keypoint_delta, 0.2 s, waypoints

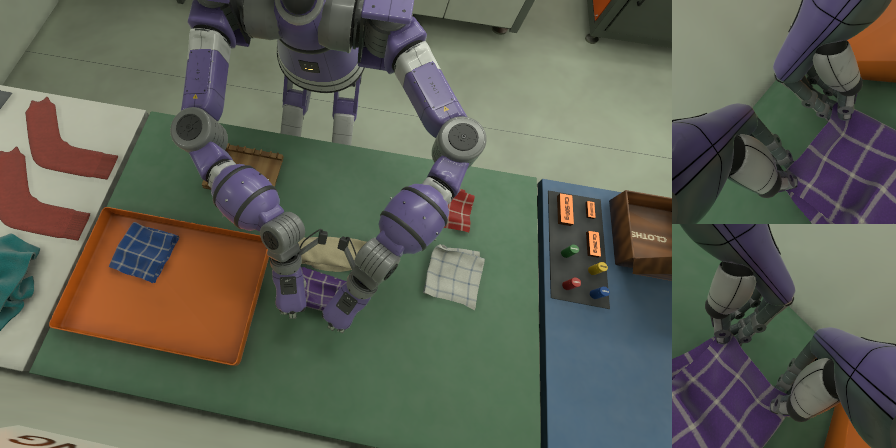R -72 908 169, -1 100 0, 8 0 -100, 1, tips 16 37 125, 20 53 126, 4 53 125, -12 47 122. L 20 908 142, 0 100 1, 61 -1 79, 0, tips 16 -38 125, 22 -52 126, 4 -52 126, -13 -47 121. Base. Camera 971, 2 93 38, 100 -2 0

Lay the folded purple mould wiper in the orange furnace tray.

R500497500500500495500500504t501515495i499489496m500496498r500500500 L501497499502500505497500498t501485495i498511496m500505497r500500500
